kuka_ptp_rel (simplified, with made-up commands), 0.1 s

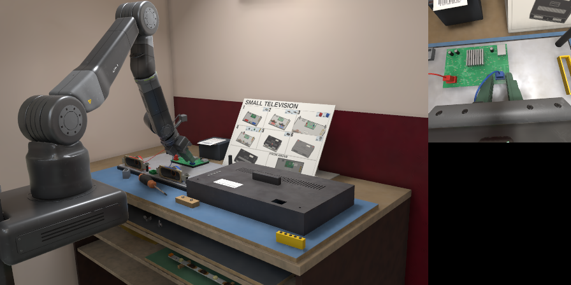R joints -17 62 95 -144 19 159, 653 195 64, 64 0 -77, 0 -100 0, 23. Torso joints 527. Base. Camera -351 -972 482, 68 70 -23, 71 -71 -4

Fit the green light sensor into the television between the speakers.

PTP_REL {A1 -0.52, A2 -0.95, A3 1.09, A4 1.92, A5 0.30, A6 -1.71}
